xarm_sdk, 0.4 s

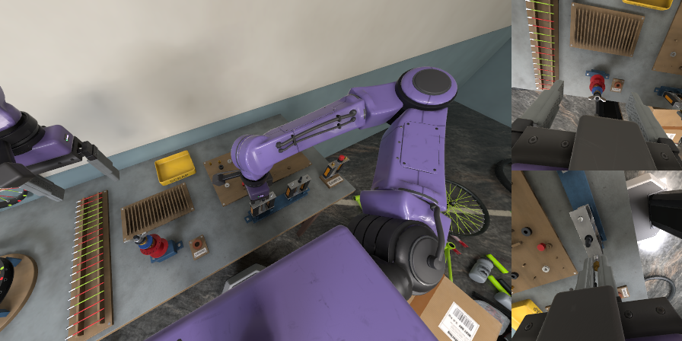R 323 -135 141, -1 0 -100, -99 13 1, 9. L 443 201 312, 0 0 -100, 0 -100 0, 94. Base. Head -27 55. Camera 115 -32 620, 52 -26 -82, -45 -89 0
right.set_servo_cartesian([323.4, -134.6, 141.3, 179.5, -0.1, -97.7])
right.set_gripper_position(84)
left.set_servo_cartesian([442.7, 201.4, 312.1, -180.0, 0.0, 0.0])
left.set_gripper_position(850)
base.move(0.0, 0.0, 0.0)
head.move(-26.9, 54.6)

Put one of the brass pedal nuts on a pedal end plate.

right.set_servo_cartesian([322.8, -134.0, 136.4, 179.5, 0.2, -96.8])
right.set_gripper_position(1)
left.set_servo_cartesian([442.5, 201.0, 312.3, -180.0, 0.0, 0.0])
base.move(0.1, 0.0, 0.0)
